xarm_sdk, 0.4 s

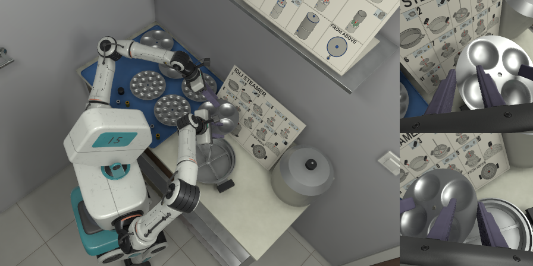R 511 47 1088, 63 9 -77, -28 -90 -33, 39. L 553 188 1087, 48 -41 -78, -25 -91 32, 39. Base. Camera 85 -533 2394, 23 41 -88, 92 -39 6
right.set_servo_cartesian([511.2, 47.2, 1087.9, -157.1, -32.9, -30.0])
right.set_gripper_position(259)
left.set_servo_cartesian([552.8, 188.3, 1087.0, 157.4, -32.9, -2.7])
left.set_gripper_position(257)
base.move(0.0, 0.0, 0.0)

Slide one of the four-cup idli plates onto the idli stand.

right.set_servo_cartesian([510.6, 54.0, 1088.7, -156.0, -32.5, -29.5])
right.set_gripper_position(252)
left.set_servo_cartesian([550.8, 180.9, 1089.1, 156.1, -32.9, -2.6])
left.set_gripper_position(250)
base.move(0.0, 0.0, -2.0)
